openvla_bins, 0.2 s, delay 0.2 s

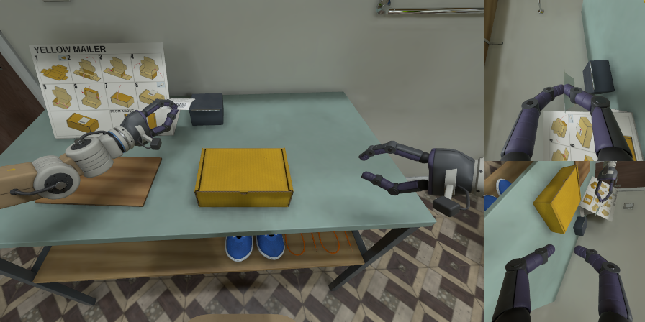R 260 12 445, -69 -8 72, -36 -82 -44, 31, tips 0 -24 146, 0 24 146. L -189 -144 601, 57 -58 58, -2 70 71, 0, tips 0 5 145, 0 -5 145. Base. Head 0 47. Camera 518, 0 -68 -73

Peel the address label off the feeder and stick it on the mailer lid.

104 116 144 121 123 107 62 128 128 128 128 128 128 155 143 117 128 129 126 0 128 128 128 128 128 128 128 128 128 128 128
